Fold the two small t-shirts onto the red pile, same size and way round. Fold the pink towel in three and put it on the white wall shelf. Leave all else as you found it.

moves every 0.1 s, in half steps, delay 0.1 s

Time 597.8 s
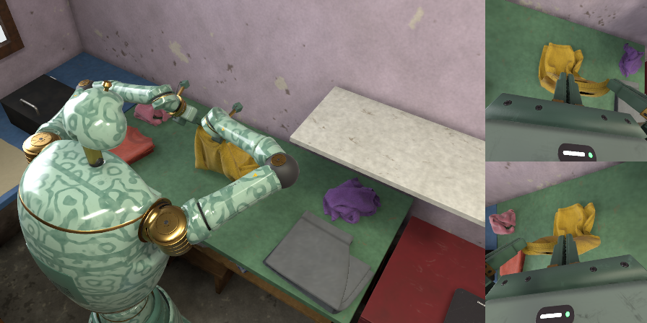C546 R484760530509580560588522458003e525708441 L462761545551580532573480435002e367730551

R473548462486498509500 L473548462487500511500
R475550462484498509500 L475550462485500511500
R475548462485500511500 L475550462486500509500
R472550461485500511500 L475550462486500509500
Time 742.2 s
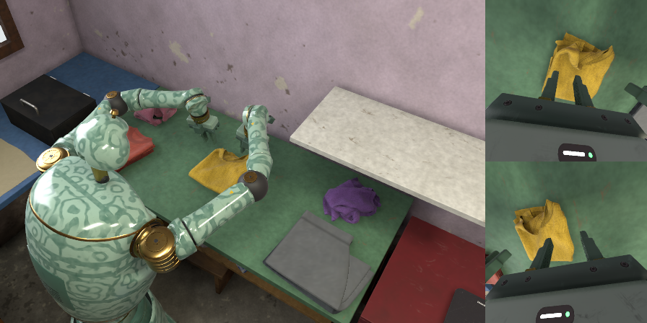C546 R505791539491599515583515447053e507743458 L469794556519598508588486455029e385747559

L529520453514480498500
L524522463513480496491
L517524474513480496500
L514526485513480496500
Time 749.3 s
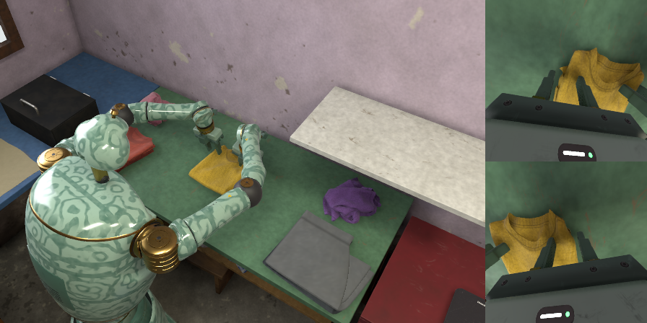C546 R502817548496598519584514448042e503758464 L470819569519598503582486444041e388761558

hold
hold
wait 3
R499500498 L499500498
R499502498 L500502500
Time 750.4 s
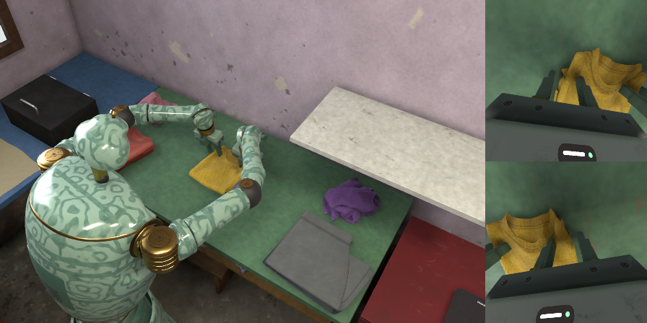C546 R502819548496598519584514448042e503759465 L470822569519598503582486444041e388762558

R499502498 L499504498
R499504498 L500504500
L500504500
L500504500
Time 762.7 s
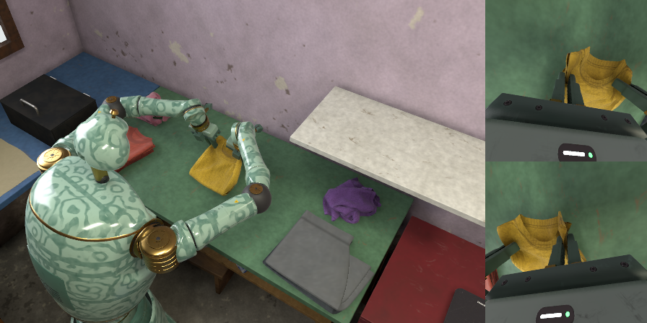C546 R496803548496593536585522453007e510754456 L470804563530594513580483442007e382754561

R488458483505500496500 L488458483505500496500
R486456483505500496500 L488458483505500496500
R489458485503500497500 L489458485506500498500
R487458485504500499500 L489458485504500499500
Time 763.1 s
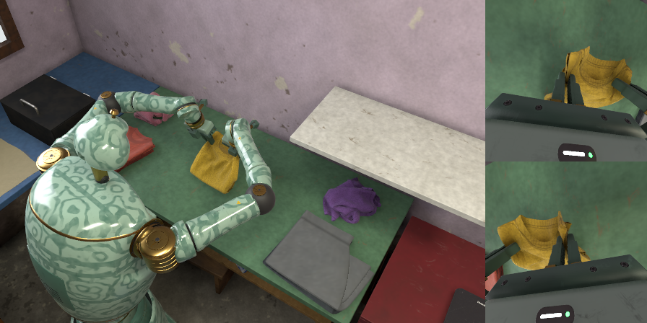C546 R494794544499592540586522453007e512749452 L468795559533593518579483442007e379750562

R487456487 L489458485
R489456487 L489456485501500497500
R487456487499500498500 L489456487
R487458487501500497500 L487458487
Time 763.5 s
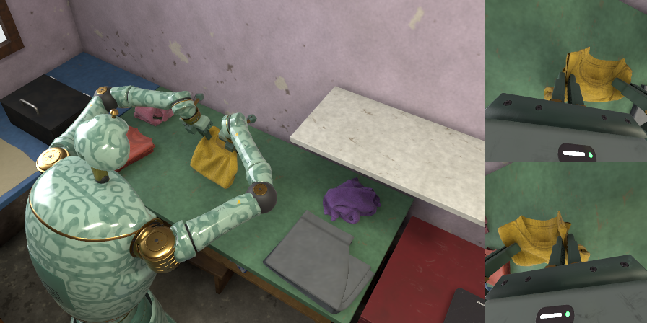C546 R492785541499591541586522454007e513744449 L465786556534592519579483441007e377744562

R490456489 L487458487
R490456489 L489456487502500499500
R488454489 L490454489
R488454489502500499500 L490454489
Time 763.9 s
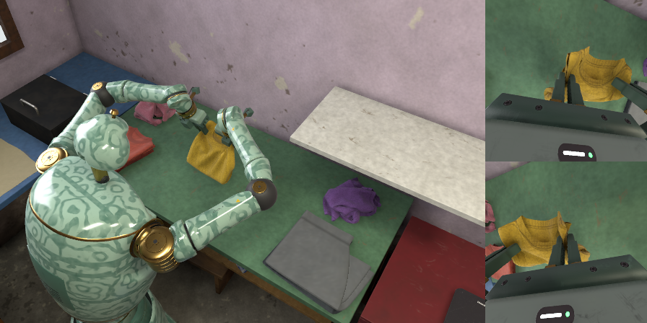C546 R489776539500591542586521454007e513739448 L463776554535592520579483441007e375739562

R489454491 L490454489
R491456490 L488456489
R491460492 L491460492502500499500
R494464494502500499500 L492466494
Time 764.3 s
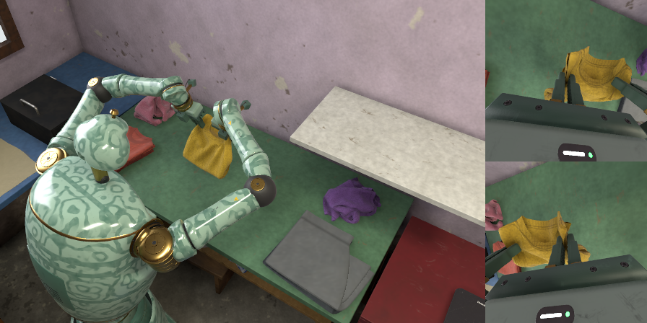C546 R487766537500590543586521454007e512733447 L461767552535592521579483441007e374733560

R494474496 L494474494
R495482497 L496480495
R497490499 L497490499
hold
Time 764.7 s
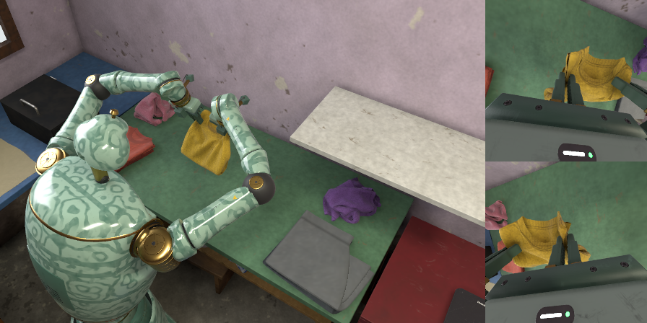C546 R486761536501590544586522454007e511730446 L460762551535591521579483441007e374729559

hold
hold
hold
hold
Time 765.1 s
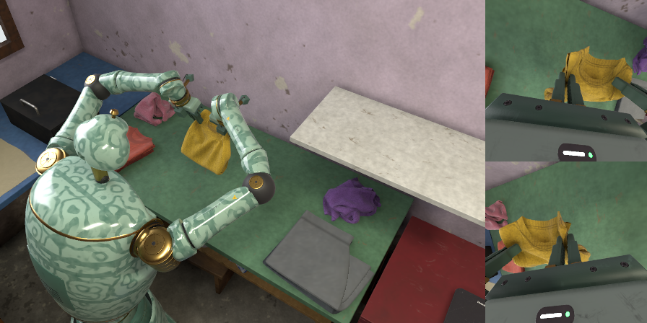C546 R486761536500590544586522454007e511730446 L460762551535591521579483441007e374729559

L499498498
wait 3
B500501501
B497506507
R497498499 B492515519
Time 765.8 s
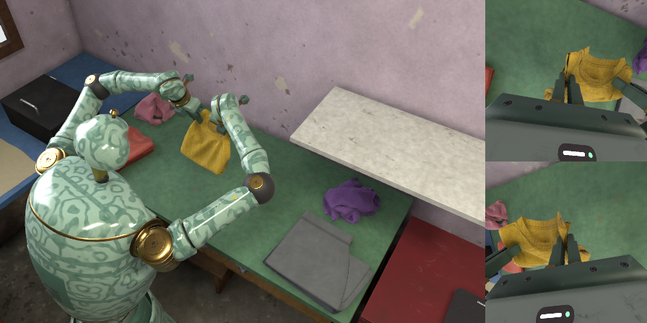C546 R486761536500590544586522454007e511730447 L459762551535591521579484442007e373729559

B486525531
B482533542
R494496500499500498500 B479539549
B477541551
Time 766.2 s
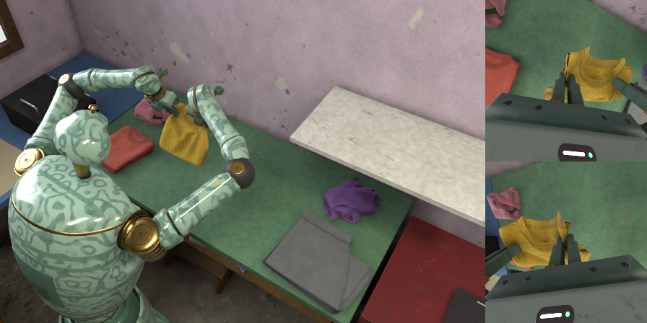C546 R460761549496590543591522464007e497730460 L432762562532591525585484450007e350729560

B477541550
B479538547
B483531539
B488522528
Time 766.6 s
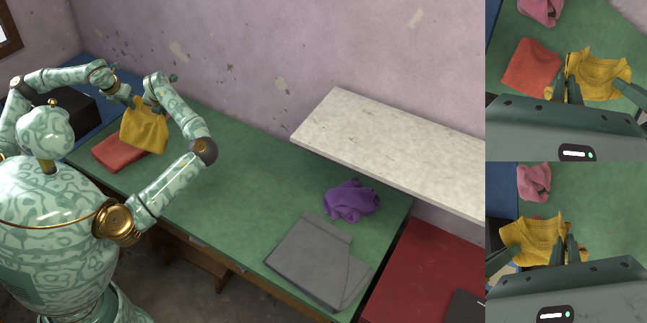C546 R420760563490590542595521478007e471730481 L391761571529591529592483464007e310729557

B494512515
hold
hold
hold
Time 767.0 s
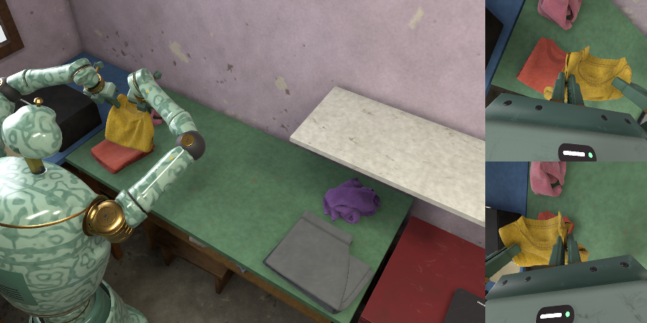C546 R411760565488590542596521481007e460730487 L381762572527591530593483467007e296729555

hold
hold
hold
hold
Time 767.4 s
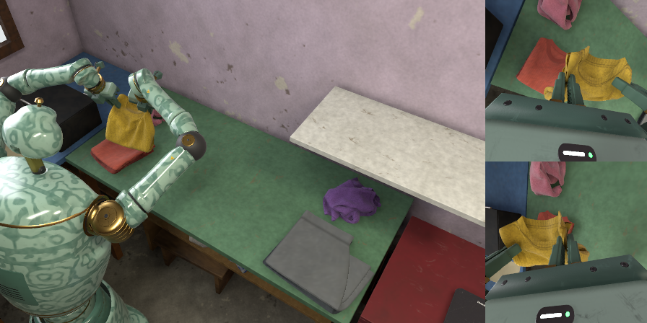C546 R411760565488590542596521481007e461730487 L381762572527591530593483467007e297729555

hold
hold
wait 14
R491500497500502500500 L493500498500504500500
R481500494500506500500 L485502499500506500500
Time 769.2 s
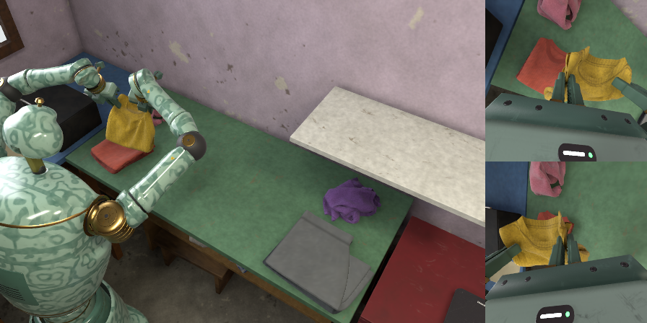C546 R411760565488590542596521481007e461730487 L382762572527591530593483467007e297729555

R471502488500510500500 L475502500500510500500
R464504486500514500500 L468504500500514500500
R460504488500514500500 L466504500500514500500
R460504488501514502500 L467504502500514500500
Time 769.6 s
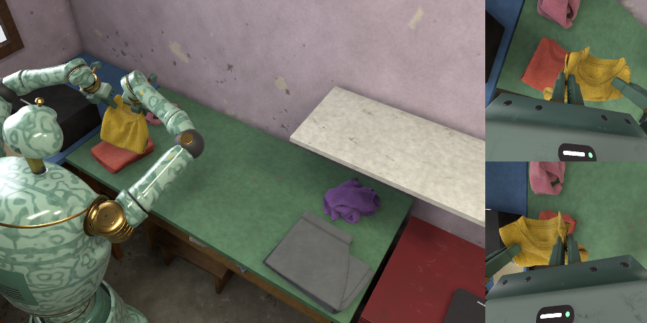C546 R405761564491590542594521474007e459729489 L377762572529591528590483460007e291731555

R462504485501514502500 L468506500500514500500
R462504485500514500500 L468506500500514500500
R460504488500514500500 L466504500500516500500
R460506486500514500500 L466504500500516500500
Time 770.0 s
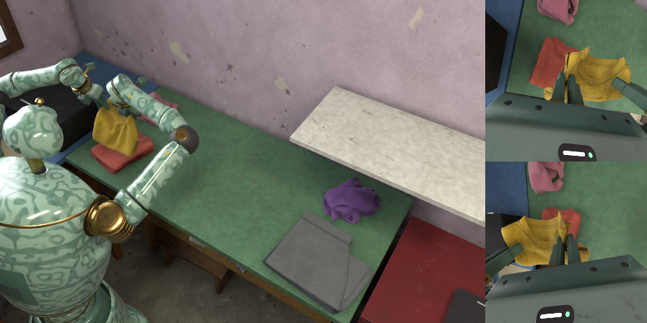C546 R397763561496590544591522464007e454727492 L370764573532591525585483450007e282733555

R462506485500514500500 L468504500500514500500
R462504485501514502500 L468504498501514502500
R460504488501516502500 L466504500501516502500
R462504487500514500500 L466504500500516500500
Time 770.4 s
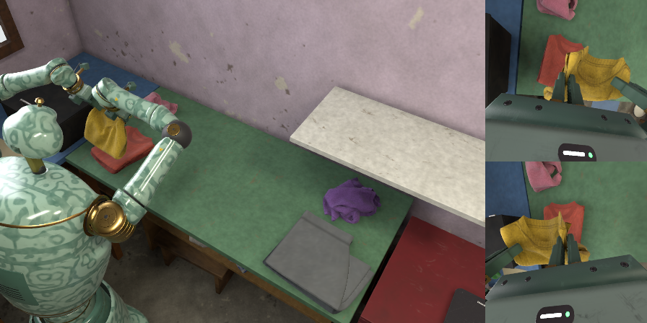C546 R388764558500590544586522454007e449726495 L362765573535591521579484441007e274736554

R465504488498512501500 L470504499500512500500
R469504489498512501500 L477502499500510500500
R478502490500508500500 L483502499500510500500
R486500494500506500500 L487502500500506500500
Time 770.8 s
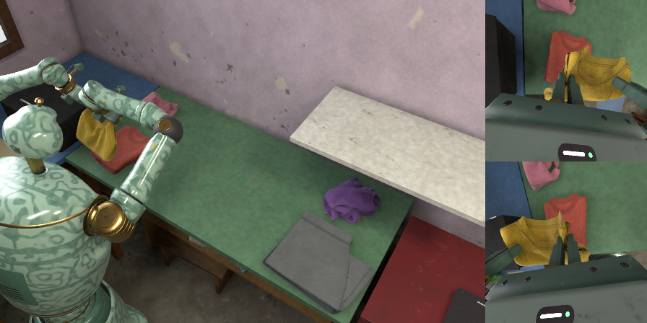C546 R380765555504590543581522445007e442724498 L356766573537591518572484433007e268738552

R492500496 L494500500
hold
L499498498
hold
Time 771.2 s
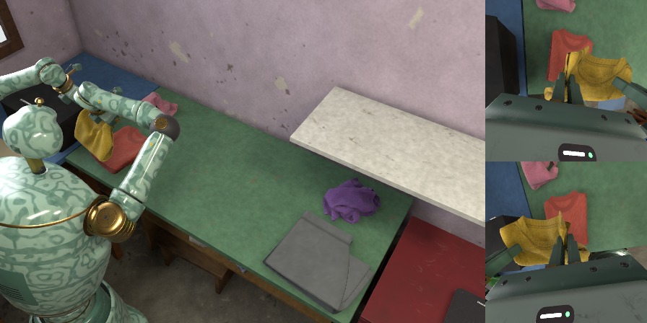C546 R378766555506590543579522443007e440724499 L354767573537591517571484431007e266738551

hold
L499498498500502500500
hold
hold
hold
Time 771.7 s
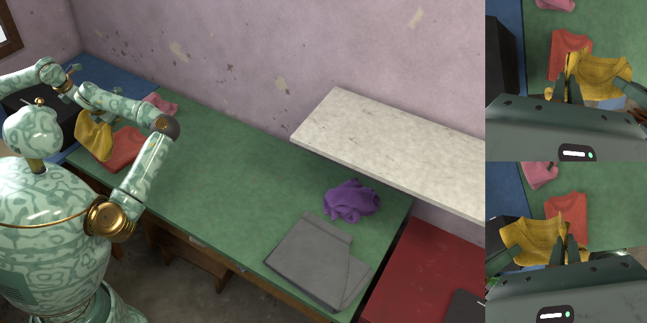C546 R378766555505590543579522443007e440724499 L354766573537591516570484430007e266738551

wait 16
R503506501 L503506501
R506514504 L506516506
R509524510 L510524511
R513530513 L513530513
R513532515502500499500 L513532515
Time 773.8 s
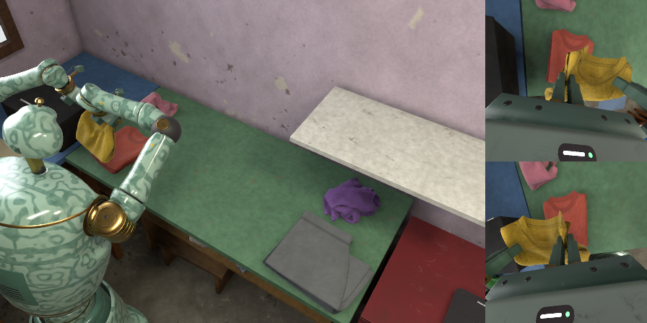C546 R380769556505590543579522443007e441726500 L355770575537591516570484430007e267740552

R513532515 L513532515
R513532515500500500500 L513532515
R513532515 L513532515
R514532512497500503500 L513532515499500503500
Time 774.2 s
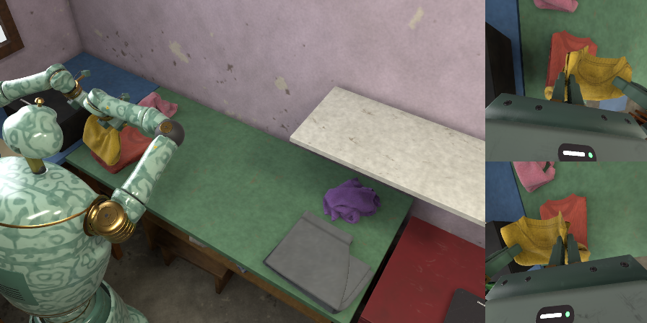C546 R383776560506590543579522443007e443731501 L358777578537591516570484430007e269744554

R514532512495500504500 L513530515495500504500
R515532514495500504500 L513532515495500504500
R513532515497500505500 L513532515495500504500
R513530515497500505500 L513530515496500506500
